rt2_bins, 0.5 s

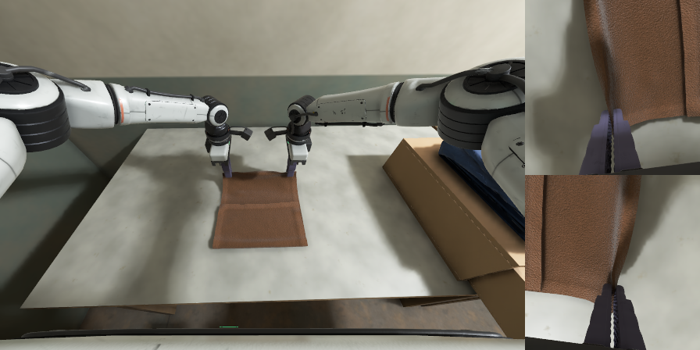R 589 -103 850, 8 0 -100, 100 3 9, 5. L 584 126 851, 8 0 -100, -100 -2 -8, 5. Base. Head 0 49. Camera 148 0 1335, 66 0 -75, 0 -100 0

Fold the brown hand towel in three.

0 110 127 162 128 113 127 255 111 128 162 128 112 128 255 128 128 128 128 128
